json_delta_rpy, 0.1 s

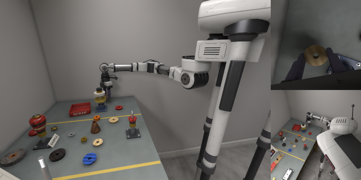R 844 8 60, 0 1 -100, -96 29 0, 49. Base. Camera 192 670 421, 48 -81 -33, -87 -50 -2

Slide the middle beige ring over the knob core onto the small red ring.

{"arm": {"position": {"x": -8.3, "y": 2.3, "z": 20.6}, "grip": 0.36}}
